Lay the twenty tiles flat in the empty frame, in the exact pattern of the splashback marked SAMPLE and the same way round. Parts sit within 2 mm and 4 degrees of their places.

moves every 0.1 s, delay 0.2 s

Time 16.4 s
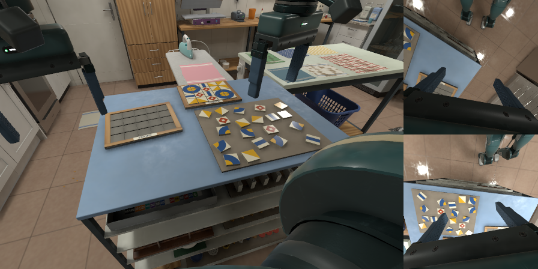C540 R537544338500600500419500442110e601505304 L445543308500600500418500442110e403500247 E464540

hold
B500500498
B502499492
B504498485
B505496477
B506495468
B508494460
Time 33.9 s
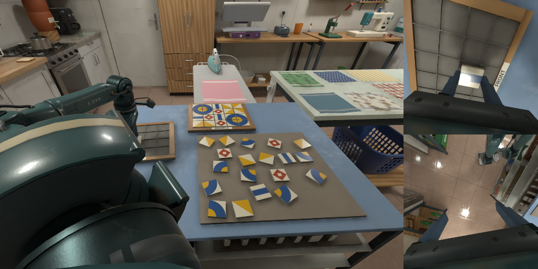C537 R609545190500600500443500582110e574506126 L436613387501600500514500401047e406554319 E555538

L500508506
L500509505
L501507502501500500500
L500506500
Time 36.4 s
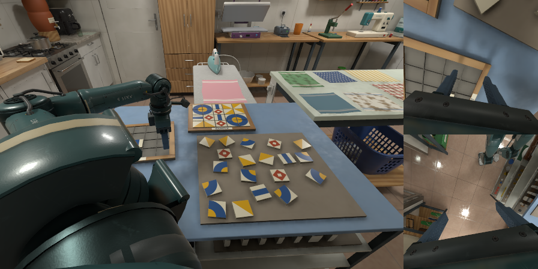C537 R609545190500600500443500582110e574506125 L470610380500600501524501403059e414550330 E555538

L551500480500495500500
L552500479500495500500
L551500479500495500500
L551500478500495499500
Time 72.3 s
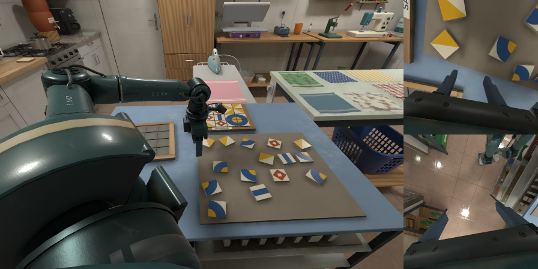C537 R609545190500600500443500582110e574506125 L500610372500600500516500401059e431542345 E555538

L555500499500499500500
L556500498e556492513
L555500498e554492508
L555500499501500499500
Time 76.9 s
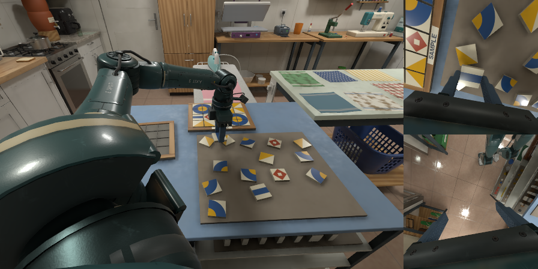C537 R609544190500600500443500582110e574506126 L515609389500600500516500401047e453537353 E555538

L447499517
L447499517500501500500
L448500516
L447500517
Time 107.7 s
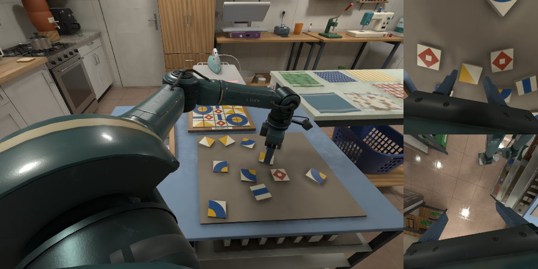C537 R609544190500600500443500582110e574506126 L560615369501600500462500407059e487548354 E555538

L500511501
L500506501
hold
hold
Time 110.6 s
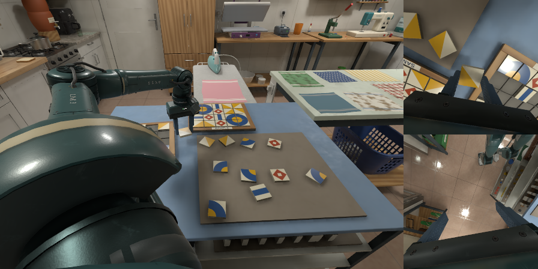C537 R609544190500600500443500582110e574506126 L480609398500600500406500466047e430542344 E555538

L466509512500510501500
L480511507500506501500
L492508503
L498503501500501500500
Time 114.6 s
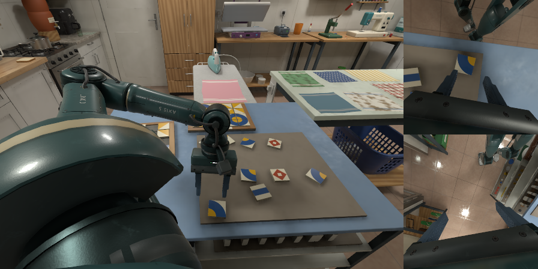C537 R609544190500600500443500582110e574506126 L509611323498597475400500508059e435543347 E555538

hold
hold
hold
L500500500499500500500
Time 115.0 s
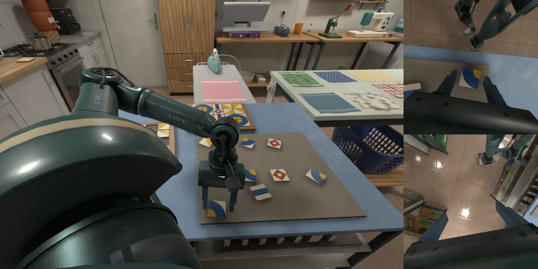C537 R609545190500600500443500582110e574506125 L512615318497597474400500509059e442545350 E555538

L500501500
L499507501
L499512501500501499500
L500511500
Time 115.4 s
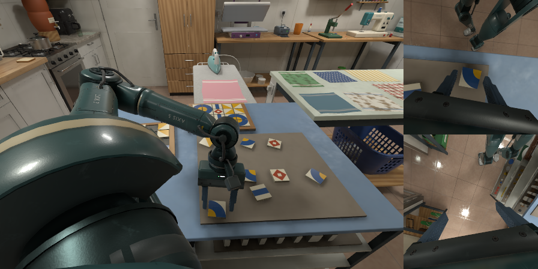C537 R609545190500600500443500582110e574506125 L512615318498596474400500509059e442545350 E555538

L500507500
hold
hold
L500500500500500500480
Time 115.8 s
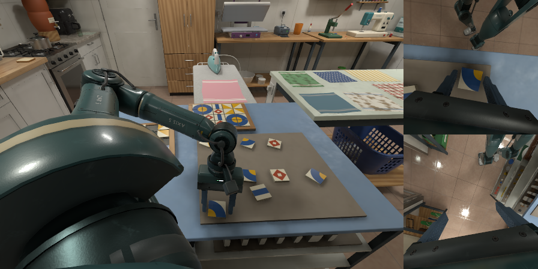C537 R609545190500600500443500582110e574506125 L511619318498596474400501510059e442546350 E555538

hold
hold
hold
L500498500
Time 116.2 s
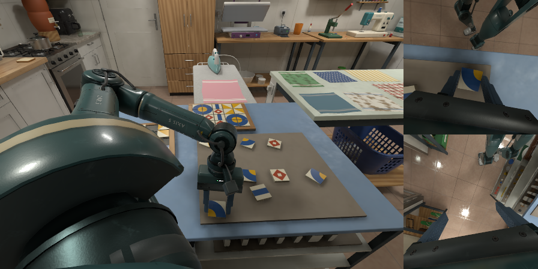C537 R609545190500600500443500582110e574506125 L511619318498596474400501510048e442546350 E555538

L500491500
L498484503
L490481515500499500490
L481482528500497500500
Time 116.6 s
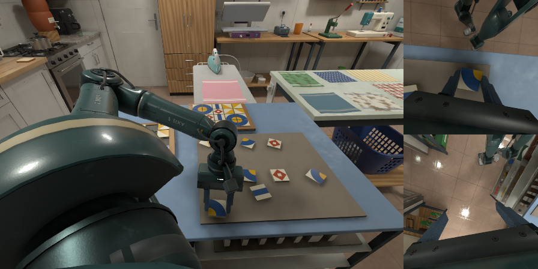C537 R609545190500600500443500582110e574506125 L511617318498596473400501510047e442545350 E555538

L475487537500496500500
L472492541500496501500
L471497543500496501500
L470499544500496500500
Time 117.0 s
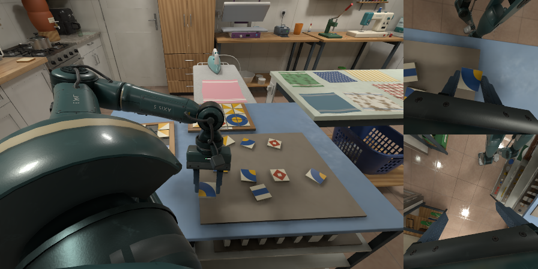C537 R609545190500600500443500582110e574506126 L503610330500596473400501506047e432542345 E555538

L470500543500496500500
L470500543500496500500e487500490
L471501543501496501500e491501493
L471500543501496501500e494501496
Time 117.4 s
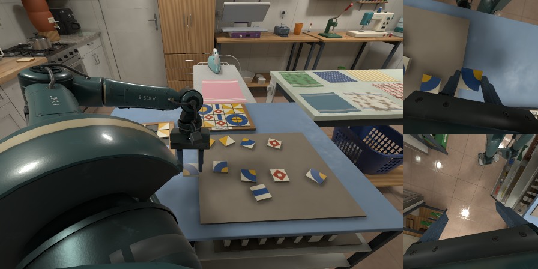C537 R609545190500600500443500582110e574506126 L491609349501596473400501500047e422540338 E555538

L470500544500496500500e497499498
L470500543500496500500e499500500
L471501543501496501500e504501504
L472502542501496501500e507502506
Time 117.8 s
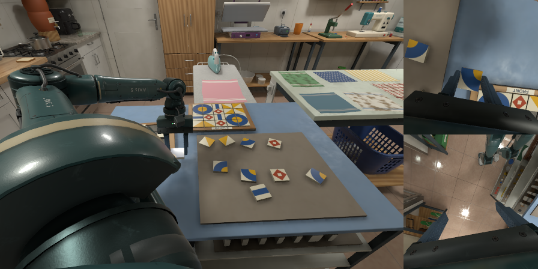C537 R609545190500600500443500582110e574506126 L478609367502596473400501494047e420540336 E555538

L473503541500497500500
L475505538500497500500
L482508527
L489510516501498501500
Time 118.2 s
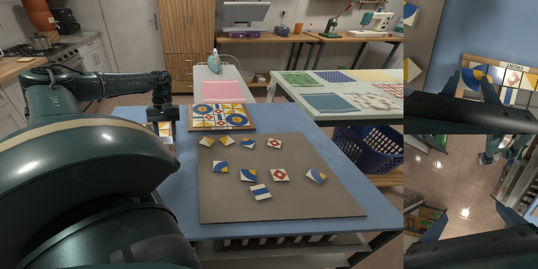C537 R609544190500600500443500582110e574506126 L466610385504596473401501488047e422541338 E555538

L496507507
hold
hold
L500500500
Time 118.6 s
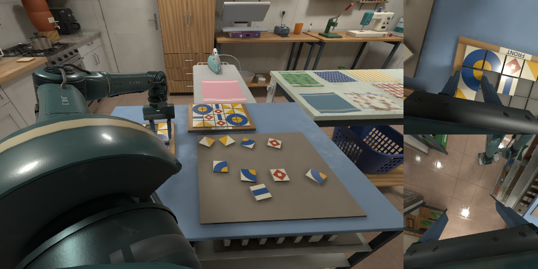C537 R609544190500600500443500582110e574506126 L462613391504596474401500486047e426541341 E555538

L500501500
L499505500500501500500
L499509499
L500510499500501500500
L500508500
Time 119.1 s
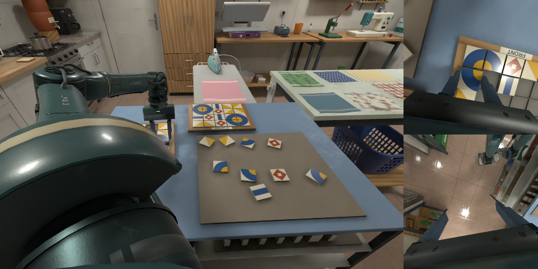C537 R609544190500600500443500582110e574506126 L462614391503597474401500487047e426541341 E555538

L500505500
L500503500
hold
hold
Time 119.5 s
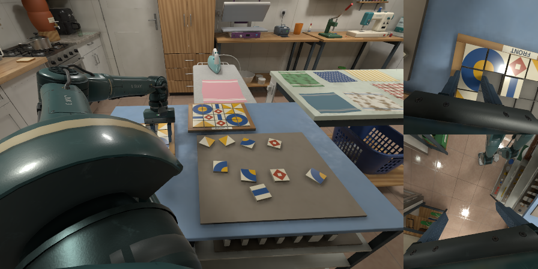C537 R609544190500600500443500582110e574506126 L462618391503597474401500487047e427542342 E555538

hold
L500501500500500500510
L500501500500500500507
hold
hold
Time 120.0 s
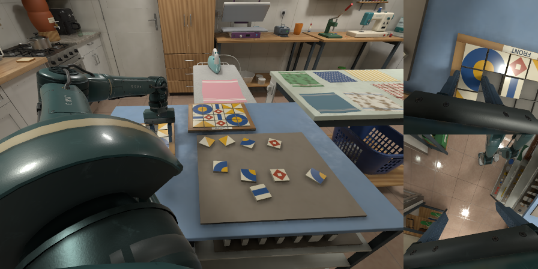C537 R609545190500600500443500582110e574506126 L462618391503597474401500487050e427542342 E555538

L502497500500500500506
L503490500
L512484501501498501500
L527482501503495501500
L541485502505492501500
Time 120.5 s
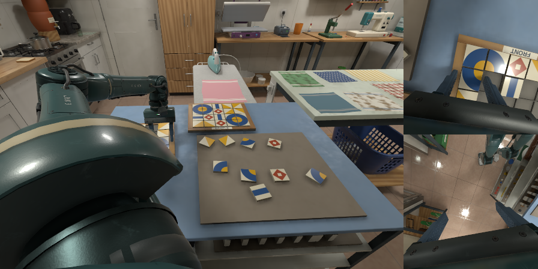C537 R609544190500600500443500582110e574506125 L462616391504597474401500487060e427541341 E555538

L548490503506490501500
L551495503506490502500
L552499503506490502500
L552500503506490502500
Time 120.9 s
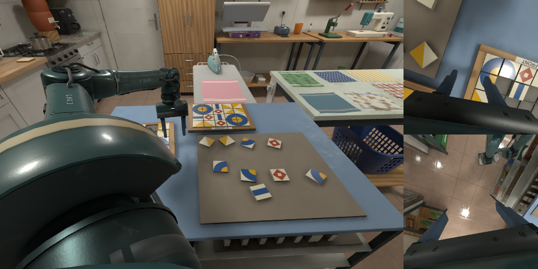C537 R609544190500600500443500582110e574506126 L477610391505598481403500477060e430542344 E555538

L552500503506490502500e530500515
L551501503506490502500
L551502504506490502500
L549505503505490502500
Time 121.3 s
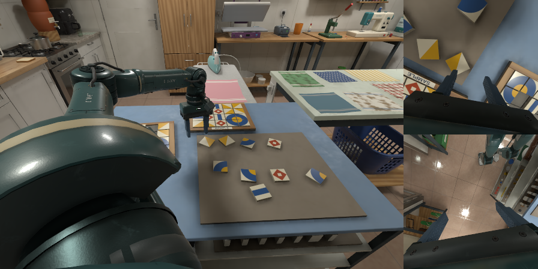C537 R609545190500600500443500582110e574506126 L499610392504599489407499463060e441543350 E555538

L546507503505491502500
L537510502504493502500
L522512501503495502500
L511511500
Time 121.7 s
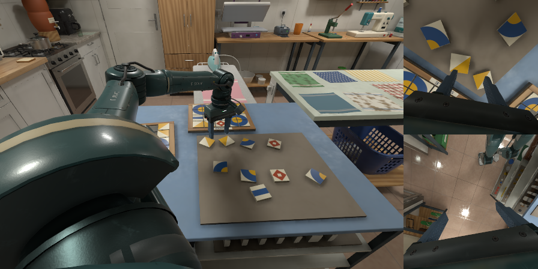C537 R609545190500600500443500582110e574506125 L520611394502600497413500450060e458545354 E555538

hold
hold
hold
L500500500
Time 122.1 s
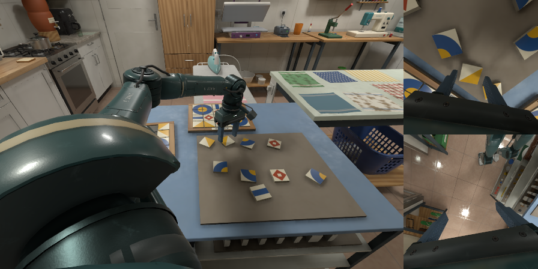C537 R609545190500600500443500582110e574506125 L526615394500600499416499446060e464546355 E555538

L500501501
L500507501501501500500
L500512500
L500511499501501500500
L500506500
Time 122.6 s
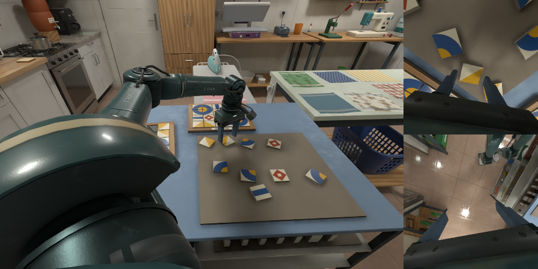C537 R609545190500600500443500582110e574506125 L526616394500600500415500447060e464547355 E555538

hold
hold
L500500500500500500479
hold
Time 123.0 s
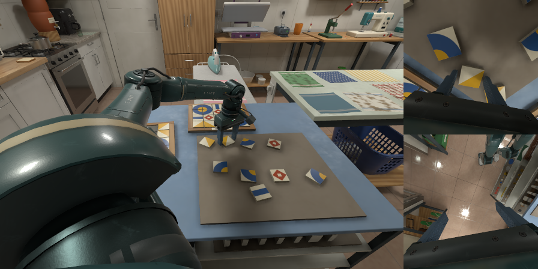C537 R609545190500600500443500582110e574506125 L526619394500600501415500447060e464548355 E555538

hold
hold
L500498500
L499491500
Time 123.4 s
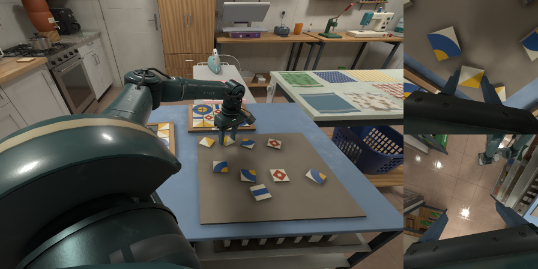C537 R609545190500600500443500582110e574506125 L526619394500600501415500447048e464548355 E555538

L495483501500498499500
L481479505500492500500
L466480509499486500500
L457486512499483500500
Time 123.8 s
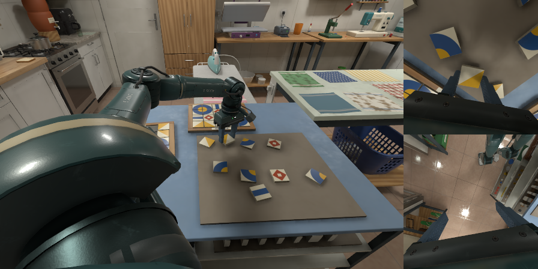C537 R609545190500600500443500582110e574506125 L526616394501600501415501447047e463546355 E555538

L453493513500481500500
L453497513500480500500
L453499513500480500500
L452500513500481501500
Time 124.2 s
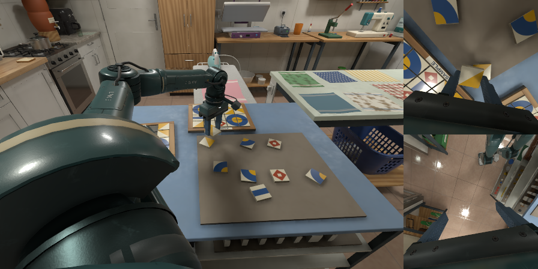C537 R609545190500600500443500582110e574506125 L509610399501600500430501429047e451544353 E555538

L453500512500481501500
L453500512500481500500
L453500513500481500500
L453500513500481500500
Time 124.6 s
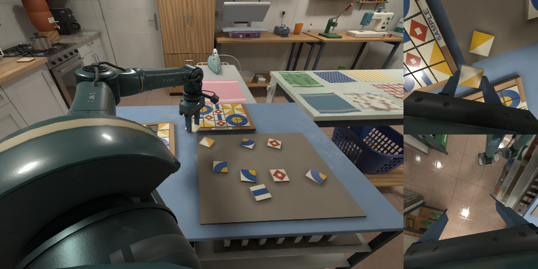C537 R609545190500600500443500582110e574506125 L489610404500600500453500412047e440543349 E555538

L453500513500481501500
L453500513500480501500
L453501513500480500500
L455503512501482500500
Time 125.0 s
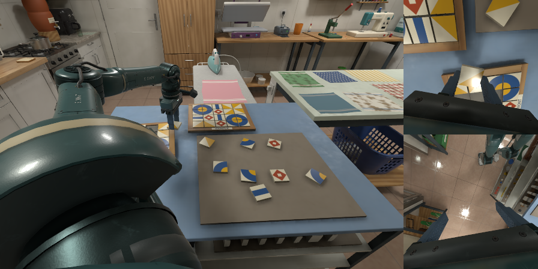C537 R609545190500600500443500582110e574506125 L469610410500600500479500402047e433542346 E555538

L458506511501483500500
L470509508500488501500
L481511505500492501500
L492508503
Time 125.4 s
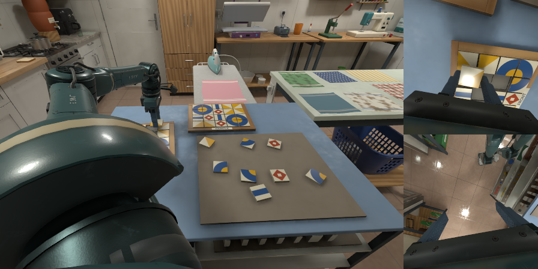C537 R609545190500600500443500582110e574506125 L451611415501600500506500400047e430542344 E555538

L497503501
hold
hold
L500504500
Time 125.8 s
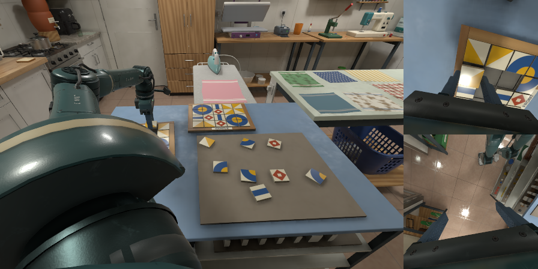C537 R609545190500600500443500582110e574506125 L445614416500600500513500401047e431543345 E555538

L500509500
L500510500
L500508500
L500505500
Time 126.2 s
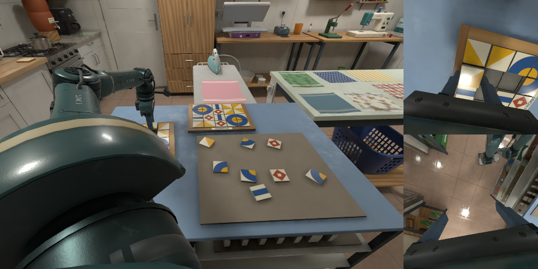C537 R609545190500600500443500582110e574506125 L445616416500600500513500401047e432543345 E555538

L500503500
hold
hold
L500501500500500499510
L500501500500500499506
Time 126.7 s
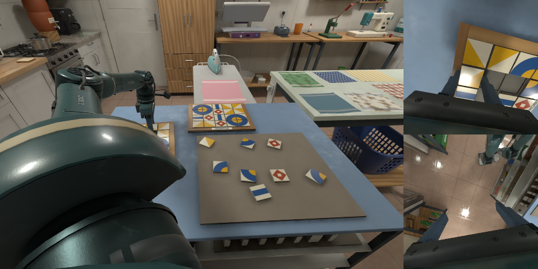C537 R609545190500600500443500582110e574506125 L445619416500600500513500401047e432543345 E555538

hold
hold
L502496500500500500507
L504488499
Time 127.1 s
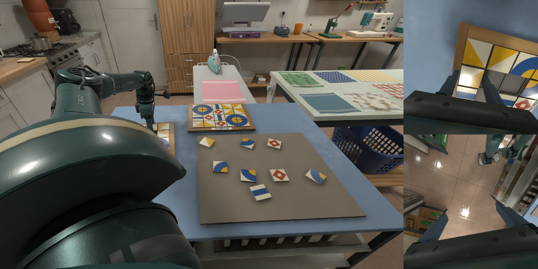C537 R609545190500600500443500582110e574506126 L445619416501600500513500401053e432543345 E555538

L514482497500497500500
L530480494500493500500
L544484491500490499500
L552491490500489498500
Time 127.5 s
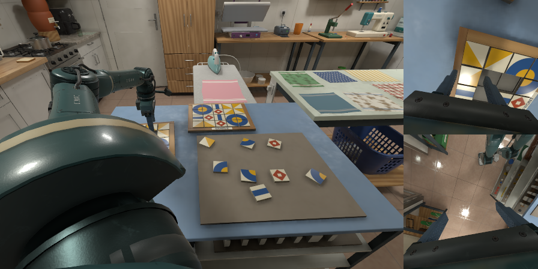C537 R609545190500600500443500582110e574506125 L448614416501600501515500401060e431542344 E555538

L555497489500488498500
L555499489501487499500
L555500489501487499500
L555500489501488498500
